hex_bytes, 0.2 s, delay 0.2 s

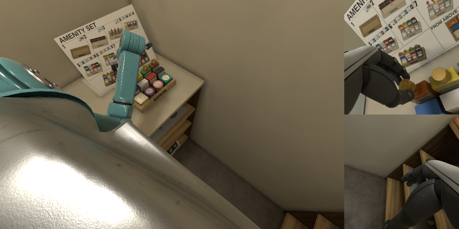R 313 738 -195, 0 100 0, 93 0 36, 96, tips 15 -12 123, 21 106 124, 4 106 125. L -211 480 499, 0 100 -1, 88 -1 -48, 18, tips 16 -30 125, 24 -63 125, 6 -63 125. Base. Head 40 58. Camera 1473, 0 85 53, 100 0 0

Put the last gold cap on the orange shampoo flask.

800800800800800800000800800800800800800800800800803804833800800800F68800800800800800800800800800800800800800800
